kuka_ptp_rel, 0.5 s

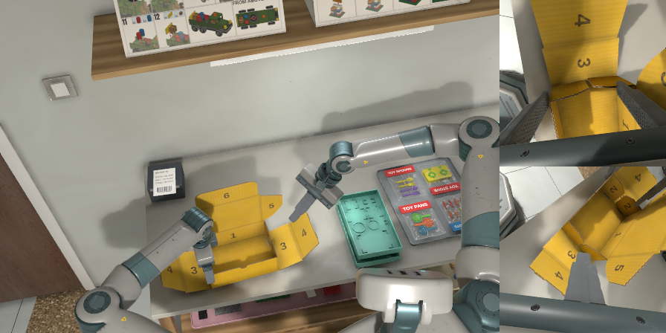R joints 103 40 -111 108 -74 45 -57, 607 -75 173, 10 51 -85, 87 37 33, 0. L joints 88 41 -98 103 78 -75 -34, 643 207 76, 17 -2 -99, 98 -14 17, 113. Torso joints 671. Base. Camera -237 334 1473, 63 -21 -75, -40 -91 -7

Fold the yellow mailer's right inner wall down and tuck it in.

R: PTP_REL {A1 -15.36, A2 9.34, A3 4.69, A4 -5.97, A5 5.61, A6 -2.99, A7 -45.05}
R: GRIP(1.5)
L: PTP_REL {A1 0.26, A2 -0.03, A3 -0.35, A4 -0.05, A5 0.19, A6 0.23, A7 -0.02}
L: GRIP(113.0)
